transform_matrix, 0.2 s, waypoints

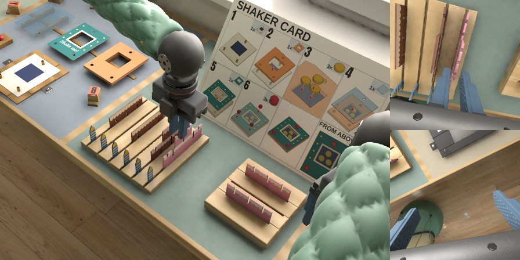R 634 -577 283, 0 0 -100, 0 -100 0, 110. L 680 -132 104, 0 0 -100, 23 -97 0, 15. Camera 223 -719 903, 45 52 -73, 79 -61 5
right matrix: 1.000 0.000 -0.002 0.634 0.000 -1.000 0.001 -0.577 -0.002 -0.001 -1.000 0.283; gripper: 0.110
left matrix: 0.972 0.235 -0.001 0.680 0.235 -0.972 0.003 -0.132 0.000 -0.003 -1.000 0.104; gripper: 0.015

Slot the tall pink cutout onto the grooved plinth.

right matrix: 1.000 0.000 -0.001 0.634 0.000 -1.000 0.000 -0.577 -0.001 0.000 -1.000 0.283
left matrix: 0.972 0.235 -0.002 0.680 0.235 -0.972 0.002 -0.132 -0.001 -0.003 -1.000 0.090
